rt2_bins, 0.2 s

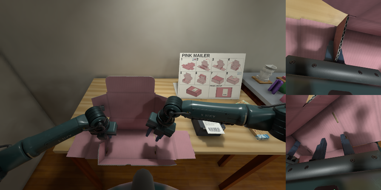R 429 -45 60, 3 30 -95, -32 -90 -29, 39. L 458 170 17, 23 -2 -97, -4 -100 1, 2. Base. Head 0 40. Camera 112 0 575, 77 0 -64, 0 -100 0

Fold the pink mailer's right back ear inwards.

0 127 108 131 148 136 108 248 128 128 128 128 128 128 255 128 128 128 128 128
